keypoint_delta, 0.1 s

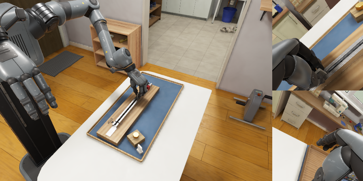R -245 305 337, 0 100 0, 76 0 -65, 96, tips 17 -13 122, 29 106 123, 6 107 125, -18 107 121. L 14 674 753, 6 100 -5, -79 8 61, 4, tips 16 -36 124, 24 -58 125, 6 -55 125, -13 -42 58. Base. Camera 1541, 0 65 76, 100 0 0

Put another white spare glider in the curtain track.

R500500500 L500500500497501503504500497t500501500i500498500m500499500r500501501 B500500500
